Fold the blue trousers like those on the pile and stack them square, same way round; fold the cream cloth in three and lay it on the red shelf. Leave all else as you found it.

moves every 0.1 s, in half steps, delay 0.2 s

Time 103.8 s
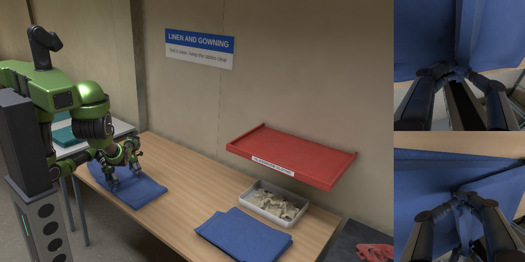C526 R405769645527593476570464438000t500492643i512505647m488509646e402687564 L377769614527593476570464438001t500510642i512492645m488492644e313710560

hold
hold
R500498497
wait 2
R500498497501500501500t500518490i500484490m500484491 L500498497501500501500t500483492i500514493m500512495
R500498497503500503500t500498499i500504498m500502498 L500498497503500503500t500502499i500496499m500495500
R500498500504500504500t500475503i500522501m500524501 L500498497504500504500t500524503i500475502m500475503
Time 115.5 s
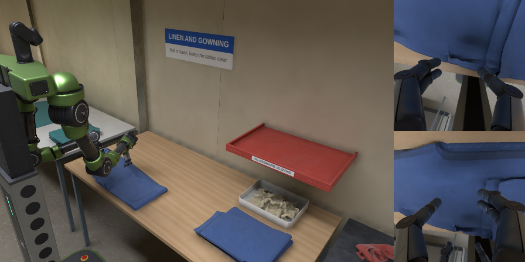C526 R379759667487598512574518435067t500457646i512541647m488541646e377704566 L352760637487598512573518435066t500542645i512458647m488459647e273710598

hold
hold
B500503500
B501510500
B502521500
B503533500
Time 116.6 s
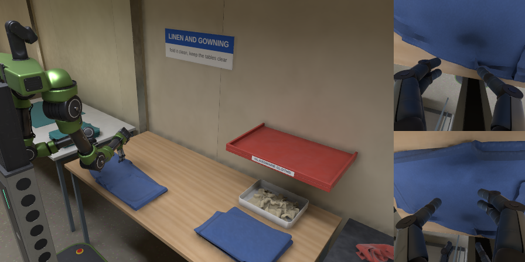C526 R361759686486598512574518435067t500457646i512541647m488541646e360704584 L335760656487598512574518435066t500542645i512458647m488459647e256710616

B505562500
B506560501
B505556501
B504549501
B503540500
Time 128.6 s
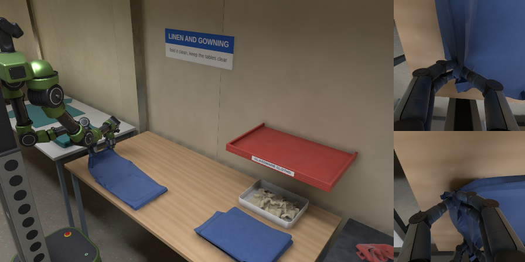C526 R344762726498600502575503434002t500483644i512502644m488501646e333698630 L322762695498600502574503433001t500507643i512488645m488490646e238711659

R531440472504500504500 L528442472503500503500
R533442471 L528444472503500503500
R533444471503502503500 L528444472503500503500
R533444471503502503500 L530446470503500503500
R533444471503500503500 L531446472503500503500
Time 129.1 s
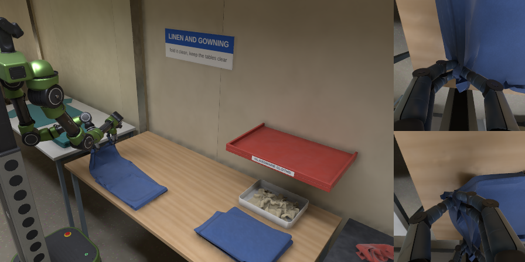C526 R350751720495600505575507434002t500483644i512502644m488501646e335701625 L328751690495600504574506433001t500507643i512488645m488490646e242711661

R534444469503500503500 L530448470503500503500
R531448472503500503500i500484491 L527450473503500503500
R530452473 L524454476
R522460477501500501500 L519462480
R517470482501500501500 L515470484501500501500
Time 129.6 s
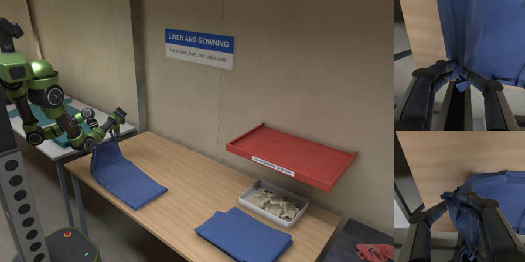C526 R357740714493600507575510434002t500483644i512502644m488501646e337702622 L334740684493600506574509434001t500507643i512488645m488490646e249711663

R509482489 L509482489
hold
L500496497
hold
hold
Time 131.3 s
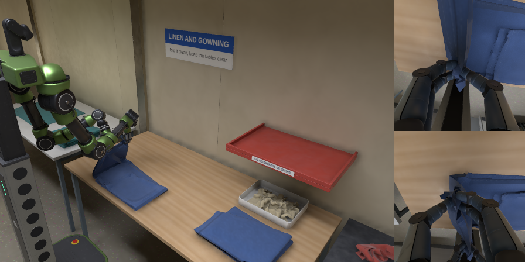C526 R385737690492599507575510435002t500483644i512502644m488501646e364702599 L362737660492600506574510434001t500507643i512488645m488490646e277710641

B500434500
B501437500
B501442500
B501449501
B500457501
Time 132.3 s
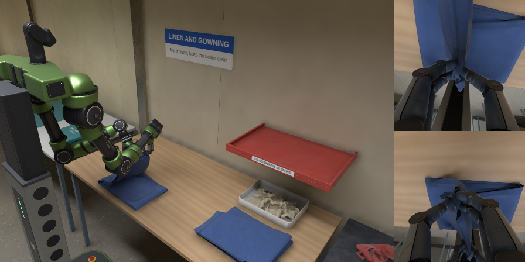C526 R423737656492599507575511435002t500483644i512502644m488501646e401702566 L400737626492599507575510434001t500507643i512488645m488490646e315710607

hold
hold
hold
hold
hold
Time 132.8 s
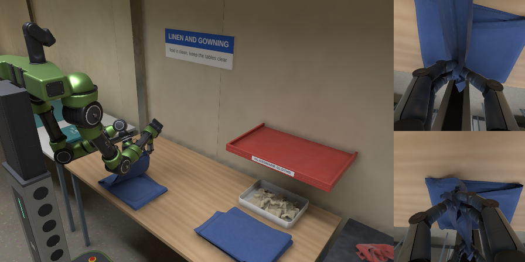C526 R422737657492599507575510435002t500483644i512502644m488501646e401702566 L400737627492600506575510434001t500507643i512488645m488490646e315710607

hold
R502502496 L500502497
R508506491 L506508492
R517512483 L512514487
R523516477499500499500 L517518480
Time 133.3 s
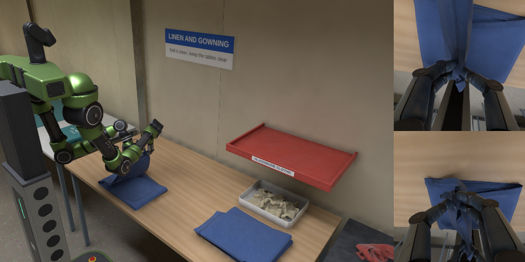C526 R423737656492599507575510435002t500483644i512502644m488501646e402702565 L400737627492600506575510434001t500507643i512488645m488490646e315710607

R527522473 L521522476499500499500
R530524471 L524526473
R533526468499502499500 L526528472
R533526468 L524528473499500499500
R533528468 L526528472
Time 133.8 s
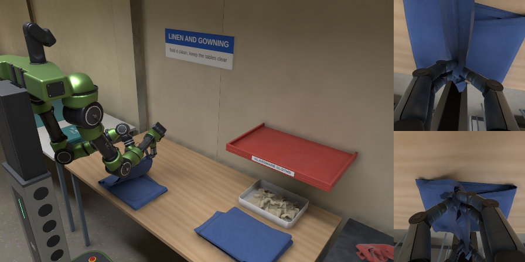C526 R428742651493600506575509435002t500483644i512502644m488501646e402703562 L405742622493600506575510434001t500507643i512489644m488490646e316710607

R533528468499500499500 L527528473499500496500
R532528466 L527530473
R532528469499500499500 L526530475
R532530469 L526530475499500499500
R532530469497500497500 L524530473499500499500
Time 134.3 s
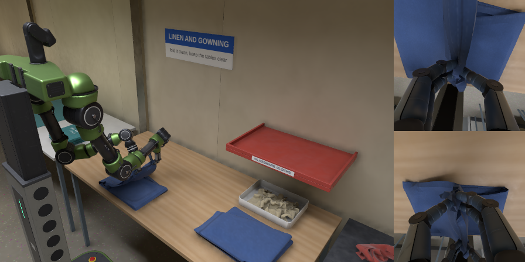C526 R436748644494600505575508434002t500483644i512502644m488501646e404704559 L411749617494600505575508434001t500507643i512489644m488489646e318710606

R532530469 L524532473497500497500
R532530469 L526530475
R530532471 L526530475
R530532471499502499500 L526530475
R530532471499502496500 L524532476499500499500
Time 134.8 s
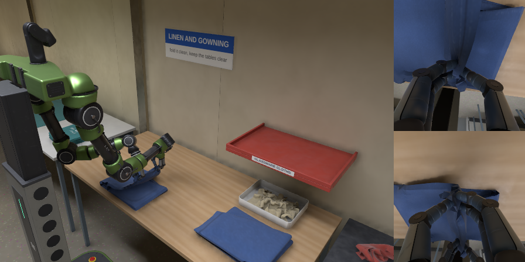C526 R443755638495600504575507434002t500483644i512502644m488501646e405704556 L416755612495600504575507434001t500507643i512489644m488489646e321709606

R530532471 L526532475497500497500
R530534471 L526532475
R530532473499500499500 L524530476
R528532475 L523530477499500496500
R525528477499500499500 L520526480
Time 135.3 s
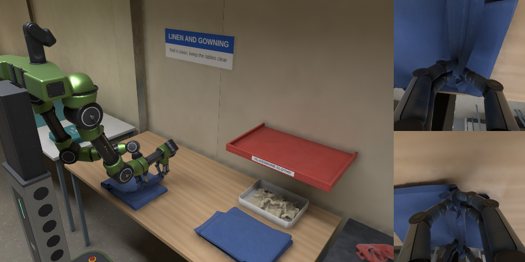C526 R449762632496600504575505434002t500483644i512502644m488501646e406705554 L422762607496600503575506434001t500507643i512489644m488489646e325708605

R520524480 L515522484
R514518485 L511516488499500499500
R506510492499500499500 L505510490
Rm500480488 L500504494
hold
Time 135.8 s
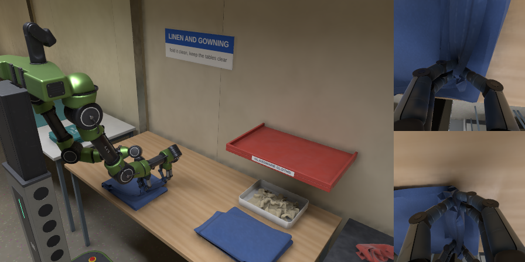C526 R453767629497600503575504434002t500483644i512502644m488501646e408704554 L426767603497600503575504434001t500507643i512489644m488489646e328707605

R499498499 L499498499
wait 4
R497498500
hold
hold
R497498500t500520491i500489494m500485492 Lt500483491i500511495m500517492
Rt500502498i500509501m500508499 L497498500499500499500t500504500i500494501m500497499
R497498500499500499500t500480502i500529503m500534502 Lt500529503i500474502m500475501
R499498501497500497500t500472502i500534503m500540501 L497498500497500497500t500537503i500471502m500474501
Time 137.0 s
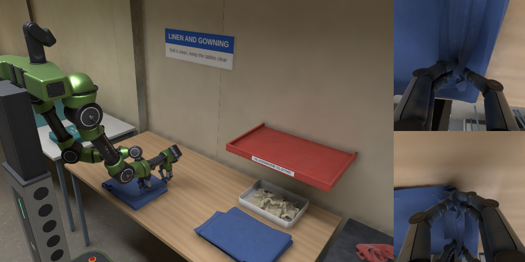C526 R453767628497600502575504434002t500483644i512503644m488501646e408704554 L426767603497600503575504434001t500507643i512488645m488489646e328707605

Rt500472501i500529501m500534500 Lt500535501i500473501m500470500
R496496501499500496500t500486500i500520499 L497498500497498497500t500517499i500486500m500483499
R496496501499500496500t500496500 L497498500497498497500t500505499m500492499
R497496500496500496500 L497498500496500496500
L497496500
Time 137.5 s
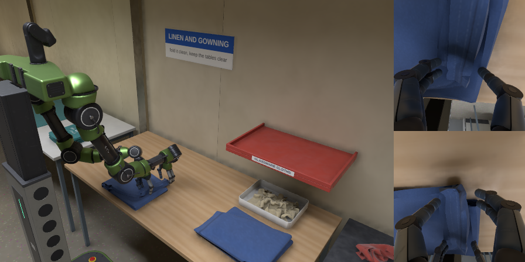C526 R454767629499600501575502434070t500454645i512541647m488543647e407705554 L426767603499600501575502434072t500546645i512457647m488457647e327708605

R497496500497500497500 L499496501497500497500
R497498500497498497500 L499496501497500497500
R497498500497498497500 L499498501497500497500
R497498500496500496500 L497498500496500496500
R497496500
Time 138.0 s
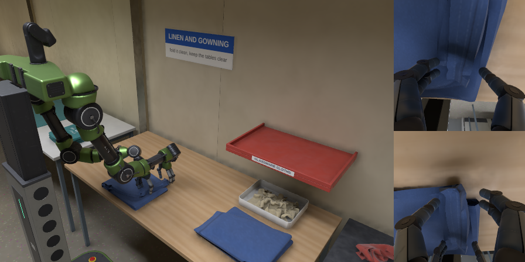C526 R453767629501600499575498434073t500455646i512544646m488544646e407704555 L426767603501600499575498434072t500546645i512456647m488456647e326708605

R497496500498500494500 L497498500496500496500
L497496500
R497498500497500497500 L497498500497500497500
R497498500497500497500 L497498500497500497500
L497498500
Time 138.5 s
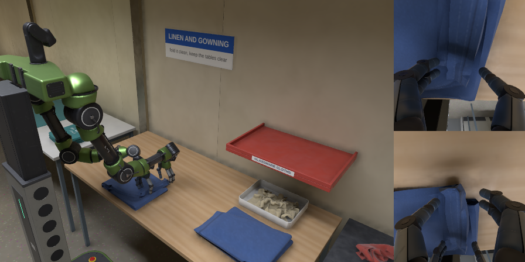C526 R453766629504600497575495434073t500455646i512544646m488544646e406705555 L426766603503600496575495434072t500546645i512456647m488456647e325708606

hold
R497498500499500499500
hold
hold
hold
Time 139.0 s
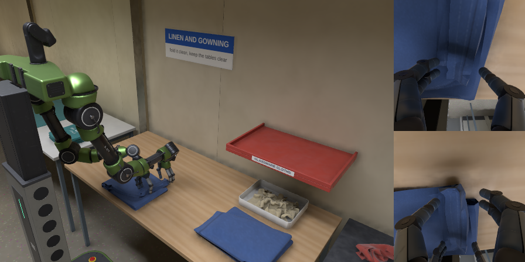C526 R453766629505600496575493434073t500455646i512544646m488544646e406705555 L426766603505600495575493434072t500546645i512456647m488456647e324708606

hold
hold
R499498499 L496498501
hold
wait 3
R494498502 L497500503500500497500
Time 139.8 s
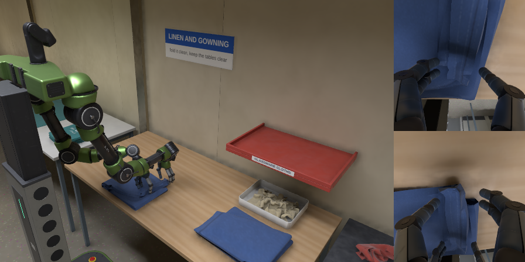C526 R453766629505600495575493434073t500455646i512544646m488544646e406705555 L425766604505600495575493434072t500546645i512456647m488456647e324708606

R493500507 L493500507
R487502512499500499500 L488500511
R482502516 L485500516497498497500
R479504519496500496500 L482502519496498496500
R479504519495500494500 L482502519495500494500
R484504515492500491500 L485502513494500490500
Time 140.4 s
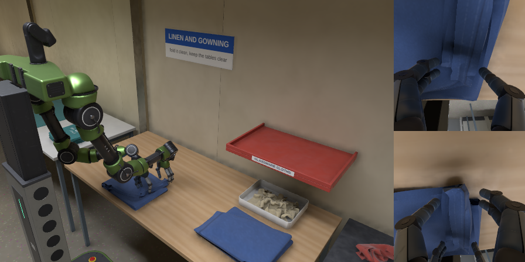C526 R451767631506600494575492434073t500455646i512544646m488544646e405704556 L423766606507600494575491434072t500546645i512456647m488456647e321709606

R490502506492500488500 L493502507491500487500
R497500500490500485500 L499502501488500487500
R502498496490500485500 L503502497488500487500
R509498489491500490500 L509500489491500490500
R518498484493500493500 L517498483493500493500
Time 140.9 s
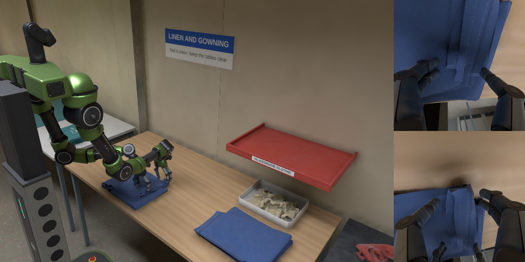C526 R450768633514598488574481435073t500455646i512544646m488544646e404704558 L422767608515598487574481435072t500546645i512456647m488456647e317710606

R521498479495500494500 L521498479495500494500
R524496476496500496500 L524496476496500496500
R524496476 L524496476496500496500
R524496476497500497500 L524496476
R523494477497500497500 L523494477497500497500
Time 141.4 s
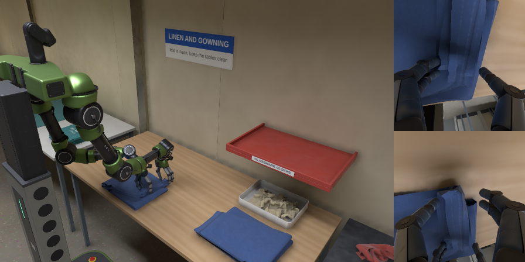C526 R454767629518597484573476436073t500455646i512544646m488544646e404704557 L427767603519597484573475436072t500546645i512456647m488456647e319709606

R523492477 L523492477
R523490477 L523490477
R523490477499500499500 L523490477500500497500
R524490476 L523490477
R524492476 L524490476499500499500
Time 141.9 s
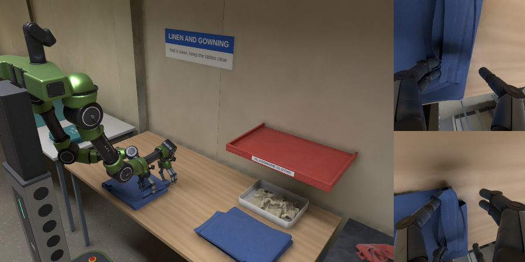C526 R459766624520597483572474436073t500455646i512544646m488544646e406704556 L432765599520596482572473436073t500546645i512456647m488456647e323709606

R523494477499500499500 L524494476499500499500
R523496477 L524496476
R524498476 L524498476
R524498476 L524498476
R525498477 L523498477
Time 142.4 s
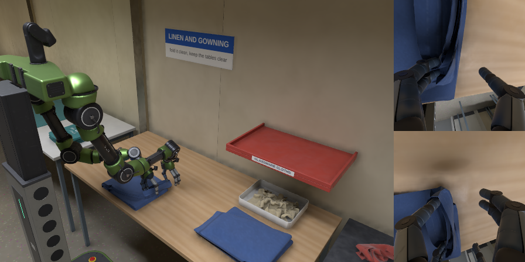C526 R465765619520596482572473436073t500455646i512544646m488544646e407704555 L438764594521596482572472437073t500546645i512456647m488456646e327707605

R525498477 L523498477
R524498479 L524498476
R524500476 L524500476
R523500477 L524502479
R523502477 L524502479
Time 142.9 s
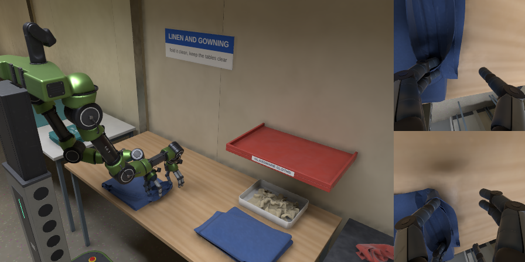C526 R470765615520596482572473436073t500455646i512544646m488544646e409704553 L443765589521596482572473437073t500546645i512456647m488456646e333706604

R523504477 L523506477
R523504477 L523504477
R524502476 L523504477
R524500479 L523500477
R521494479 L521492479500500500500
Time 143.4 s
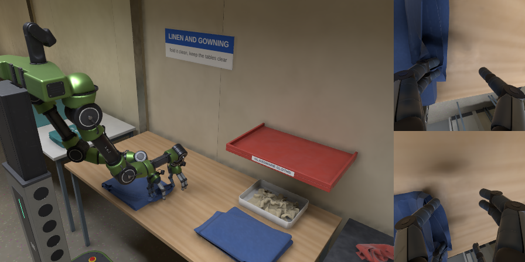C526 R476766610520596482572473436073t500455646i512544646m488544646e411704552 L448766585521596482572473437073t500546645i512456647m488456646e338704603

R520486480501500501500 L520484480501500501500
R515476484 L515476484503500503500
R512472487503500503500 L512472487
R509470489 L509470489
R506472492 L507472493501500501500
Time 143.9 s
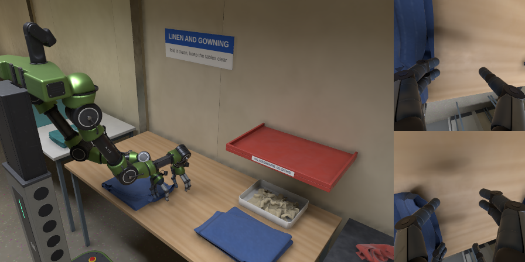C526 R480763606519597483573474436073t500455646i512544646m488544646e413703552 L452763581519597483573474436073t500546645i512456647m488456646e343701602

R503476495501500501500 L503476495
R502480496 L500482497501500501500
L499488499
hold
hold
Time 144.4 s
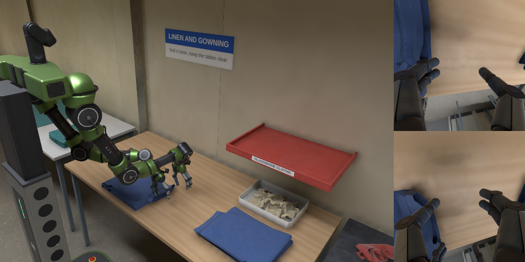C526 R481759605518597484573476436073t500455646i512544646m488544646e414703551 L454759580519597484573475436073t500546645i512456647m488456646e344701601

hold
R497496500 L497496500
R497488500e503488503 L497488500e503488500
R497470500e503472503 L497472500e503472500
R497452500e503456503 L497452500e503456500
R497440500e503448503 L497440500e503448500
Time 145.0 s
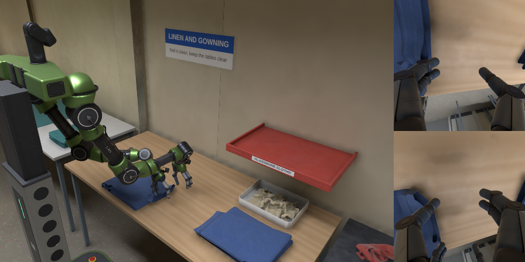C526 R481757605518597484573476436073t500455646i512544646m488544646e414702551 L454757580519597484573475436073t500546645i512456647m488456646e344699601

R497436500e503446503 L497436500e503446500
R497440500e503446503 L497442500e503446500
R497454500e503446503 L497456500e503446500
Re501462501 L497474500e503462500
hold
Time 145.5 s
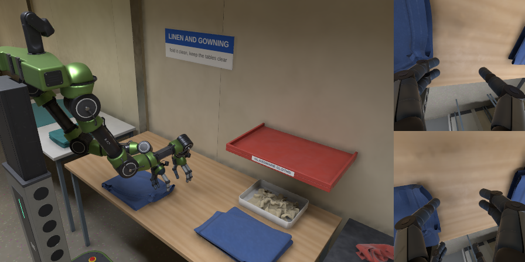C526 R481745605518597484573476436073t500455646i512544646m488544646e414691551 L454745580519597484573475436073t500546645i512456647m488456646e344689601

hold
hold
hold
B504502500
B514505500
B527508500
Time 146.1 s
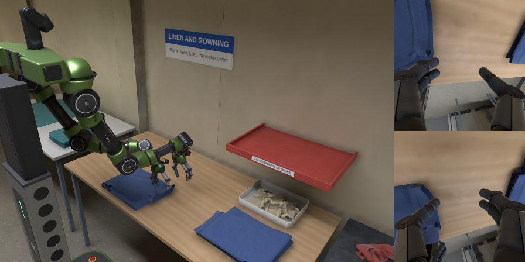C526 R481744605518597484573476436073t500455646i512544646m488544646e414689552 L454744580519597484573475436073t500546645i512456647m488456646e344686602

B538511500
B545513500
B546514500
B543513500
B536511500
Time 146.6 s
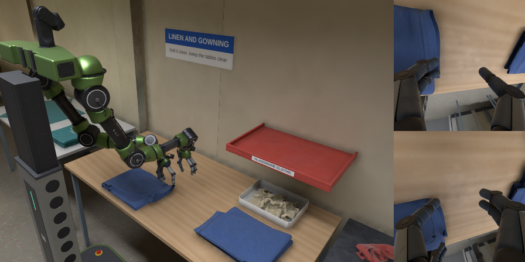C526 R490745624518597484573476436073t500455646i512544646m488544646e423689570 L463744599518597484573475436073t500546645i512456647m488456646e353686621

B526508500
B513504500
hold
hold
hold
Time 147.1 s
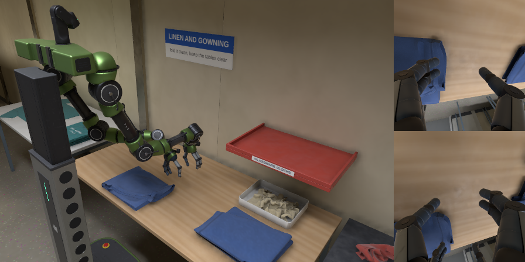C526 R495744635518597484573476436073t500455646i512544646m488544646e427689581 L468744610519597484573475436073t500546645i512456647m488456646e358686631

hold
hold
hold
hold
hold
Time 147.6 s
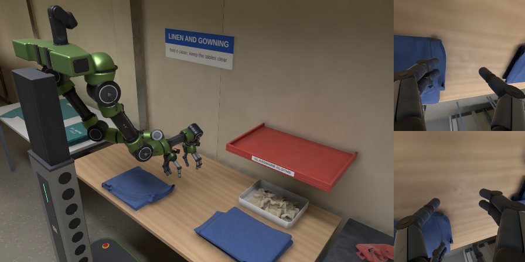C526 R495745635518597484573476436073t500455646i512544646m488544646e428689581 L468744610518597484573475436073t500546645i512456647m488456646e358686631

hold
hold
hold
hold
R494500500501494499500t500506500i500494500m500494500 L487498498t500494500i500506500m500506500
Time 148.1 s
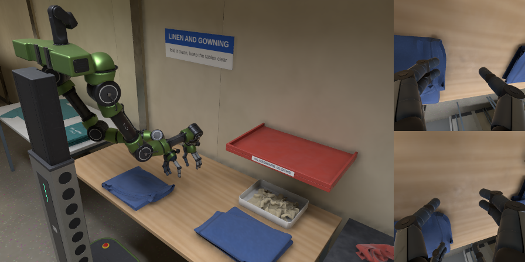C526 R495744634518597484573476436073t500455646i512544646m488544646e428689581 L468744609519597484573475436073t500546645i512456647m488456646e358686631

R489500499503488497500t500512500i500488500m500488500 L473498494t500487500i500512500m500512500
R482500498504478496500t500508500i500493500m500493500 L457498490501500501500t500492500i500507500m500507500
R478502496503472495500t500508499i500494500m500494500 L444498488t500492499i500506499m500506499
R473502497505464493500t500503500 L433500488503500503500t500498500i500503500m500503500
R469506498505460493500t500508498i500494499m500494499 L426500486503500503500t500493499i500506499m500506499
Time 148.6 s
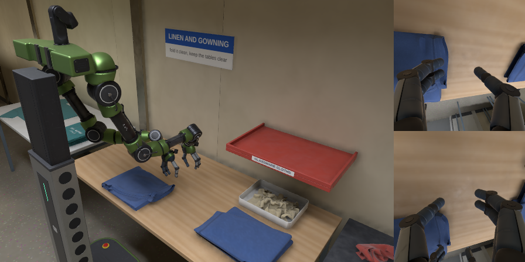C526 R493745634521597488579476443054t500465646i512536647m488536646e425690580 L462744609518597484573476436053t500535645i512465647m488465646e353689631

R467506500506458492500t500518495i500486497m500486497 L423500488503500503500t500483496i500514498m500514498
R466506501506458492500t500503500i500498500m500498500 L420500488503500503500t500497500i500503500m500502500
R463506501506458492500t500494502 L421500490503500503500t500505502i500497501m500497501
R463504501506456492500 L423500488503500503500
R462506502506456492500i500503501m500503501 L424502493503502503500
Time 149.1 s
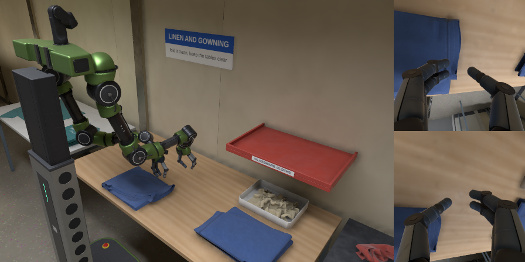C526 R487746635529596499590473467039t500473644i512529646m488529646e419693576 L447744606516598486574479436039t500528644i512472646m488472646e338694631

R463506504506456492500 L424502493504500504500i500499500
R461506505506456492500 L427502496
R460506506506456492500 L429502496503500503500
R460504506506458492500 L429502499501500504500
R460506506506458492500 L431502500
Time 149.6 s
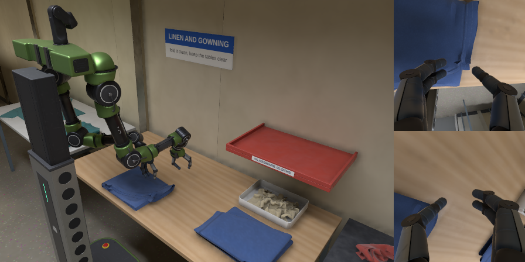C526 R480748636532594514595468496047t500468646i512532647m488532647e412695572 L432745605514598488574482435047t500532646i512469647m488469646e325696631

R461506508507456493500 L432502502503500503500
R458506507506456495500 L433504503504502504500
R460506509505456493500 L436504506
R457506509503458492500 L439504509503500503500
R457506512502458490500 L440504511
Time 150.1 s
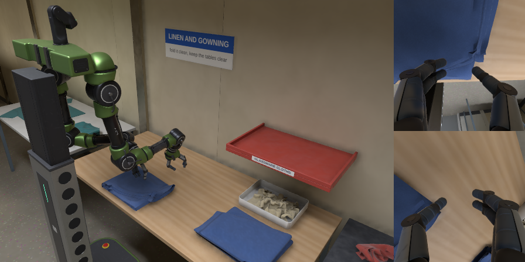C526 R472749638531591528590463524047t500468646i512532647m488532647e407696568 L418745605511599490574485434047t500532646i512469647m488469646e313697632

R454506511499458487500 L438504512
R451506514498458486500 L435504515
R449504518497458484500 L435506517
R446504521497458484500 L435506517
R445504522497458484500 L435506520
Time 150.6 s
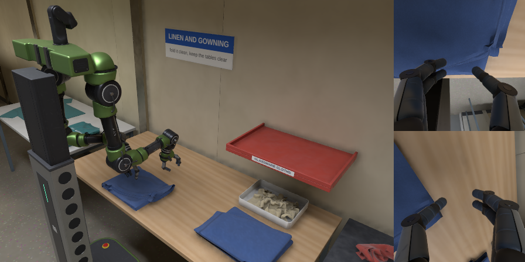C526 R462751641529589537575456549047t500468646i512532647m488532647e402696565 L405746608511599491574485435047t500532646i512469647m488469646e300696634

R443506524497458484500 L435508520
R441506523495458486500 L436508522
R442506525495458486500 L439508522
R440504526495458486500 L439508522
R440506526497458484500 L442508522499500499500
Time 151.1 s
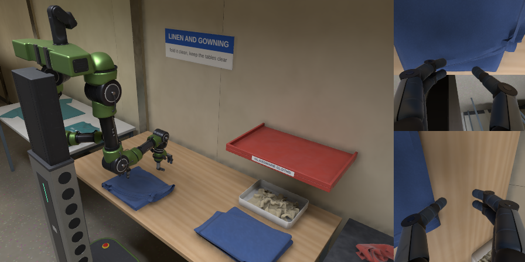C526 R451752646526587542551450570047t500468646i512532647m488532647e399697562 L392748613511599491574486435047t500532646i512469647m488469646e287693634

R440506526497458484500 L444510521
R442506525498458486500 L446510521
R443506526497458487500 L448510520
R445506525497458487500 L454510520
R446506527495458486500 L458510519
